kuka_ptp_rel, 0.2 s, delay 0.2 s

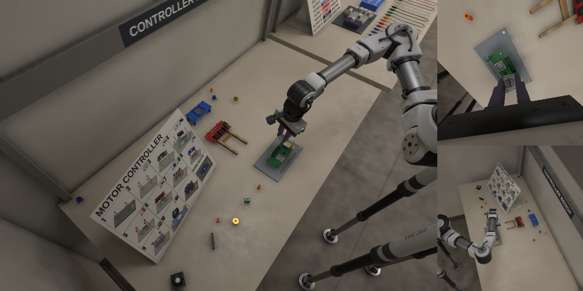R joints 57 103 -96 130 -85 77 -1, 606 45 134, 1 0 -100, 96 -29 1, 21. Torso joints 677. Base. Camera 460 652 900, 33 -45 -83, -78 -62 2

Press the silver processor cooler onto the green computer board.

PTP_REL {A1 -1.34, A2 -1.64, A3 -3.62, A4 0.87, A5 -3.96, A6 -1.37, A7 -3.50}
GRIP(0.0)
